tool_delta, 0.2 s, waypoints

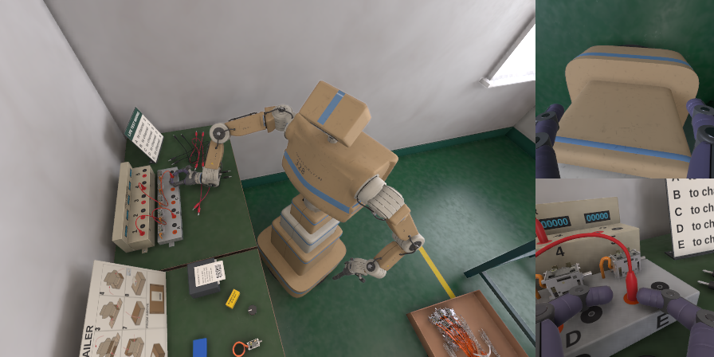R -485 1046 798, -98 14 15, 17 13 98, 22, tips 0 -19 130, 0 19 130. L 452 1388 436, -4 96 26, -74 15 -66, 126, tips 0 75 146, 0 -74 147. Base. Camera 1890, 2 80 61, 100 -2 0

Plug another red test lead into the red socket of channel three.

R498491488498489515499t500500500i500501500 L500500500500500500500
